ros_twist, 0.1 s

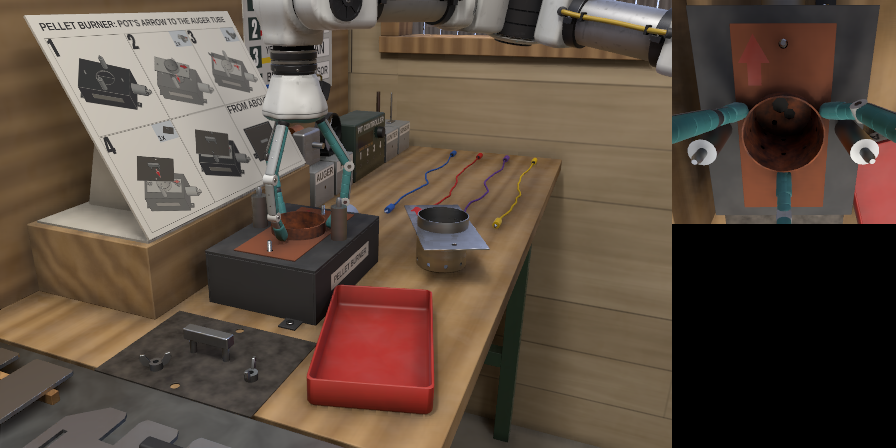R 612 -39 951, 0 0 -100, -91 42 0, 76, tips 0 -44 200, 39 22 200, -39 22 200. Base. Camera 168 625 1236, 47 -81 -34, -87 -50 0

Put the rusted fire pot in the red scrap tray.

twist: {linear: {x: 0.000, y: -0.004, z: 0.005}, angular: {x: 0.00, y: 0.00, z: 0.00}}
gripper: {position: 0.055}
thumb: {thumb_x: 0.000, thumb_y: 0.130, thumb_z: -0.026}
index: {index_x: -0.150, index_y: -0.097, index_z: -0.043}
middle: {middle_x: 0.152, middle_y: -0.103, middle_z: -0.044}
cmd_vel: {linear: {x: 0.000, y: 0.000}, angular: {z: 0.00}}
